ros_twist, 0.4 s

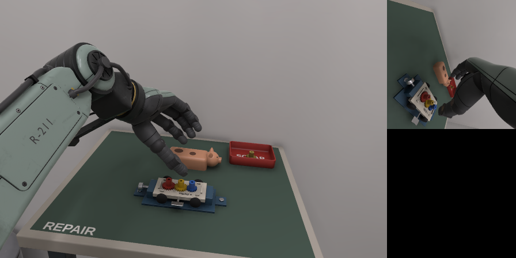R 564 -97 884, 15 -63 -76, 99 15 6, 96, tips 20 0 148, 27 113 150, 5 117 150, -16 118 145. Camera 74 -191 1173, 89 14 -43, 18 -98 6

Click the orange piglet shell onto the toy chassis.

twist: {linear: {x: 0.165, y: 0.016, z: -0.020}, angular: {x: 0.01, y: 0.04, z: -0.15}}
gripper: {position: 0.069}
thumb: {thumb_x: 0.000, thumb_y: 0.025, thumb_z: 0.001}
index: {index_x: 0.000, index_y: -0.021, index_z: 0.000}
middle: {middle_x: 0.000, middle_y: -0.035, middle_z: 0.000}
ring: {ring_x: 0.000, ring_y: -0.035, ring_z: 0.000}
